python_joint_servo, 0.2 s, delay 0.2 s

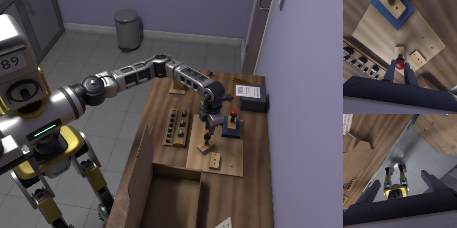R joints 161 20 -131 73 -28 107 -143, 374 -151 449, 0 0 -100, 0 -100 0, 110. L joints 72 85 -63 88 -92 100 -108, 381 524 126, 0 1 -100, 94 -35 0, 23. Torso joints 388. Base. Camera 876 -105 1057, -52 45 -73, 66 75 0
right.servo_j([2.817, 0.343, -2.290, 1.278, -0.488, 1.862, -2.490])
right.gripper.move(0.110)
left.servo_j([1.265, 1.476, -1.097, 1.536, -1.613, 1.738, -1.877])
left.gripper.move(0.023)
torso.move(0.388)
base.move(0.000, 0.000, 0.000)

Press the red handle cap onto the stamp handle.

left.servo_j([1.245, 1.481, -1.106, 1.563, -1.603, 1.710, -1.853])
left.gripper.move(0.000)
